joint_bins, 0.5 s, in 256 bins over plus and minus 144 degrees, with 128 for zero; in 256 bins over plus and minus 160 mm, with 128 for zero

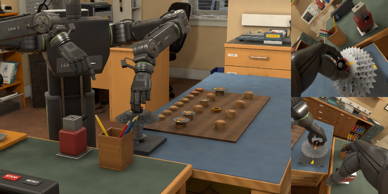R joints 101 43 -86 96 92 -61 38, 570 -89 247, -12 27 -96, 92 39 0, 58, tips 12 -9 104, 12 87 104, 5 37 62, -8 34 55, -18 32 50. L joints 106 30 -113 87 87 -42 30, 619 73 132, 0 0 -100, -85 52 0, 38, tips 13 -13 105, 20 -64 106, 5 -64 106, -8 -34 54, -18 -33 49. Torso joints 704. Base. Camera 1977 -427 557, -90 35 -26, 36 93 -1

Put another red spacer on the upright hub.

128 128 128 128 128 128 128 185 128 128 128 128 128 128 128 128 128 128 128 128 128 128 128 128 128 128 128 128 128 128 109 127 127 128 128 128 128 128 130 128 128 128 128 128 128 128 128 128 128 128
